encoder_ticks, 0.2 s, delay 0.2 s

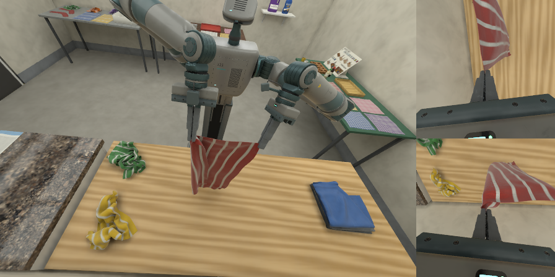R joints 137 25 -123 94 -68 68 63, 685 -146 1351, 38 0 -93, 8 100 4, 3. L joints 94 32 -62 106 81 -100 -18, 649 115 1308, 40 -19 -90, -92 -7 -39, 2. Torso joints 829. Base. Camera 1011 -113 1752, -63 4 -77, -6 99 11
3608,2336,644,3115,1278,2820,2761,3,3113,2417,1338,3257,2975,910,1847,2,829,0,0,2048

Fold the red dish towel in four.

3619,2343,645,3139,1279,2820,2776,6,3186,2403,1300,3155,3017,897,1744,0,829,0,0,2048
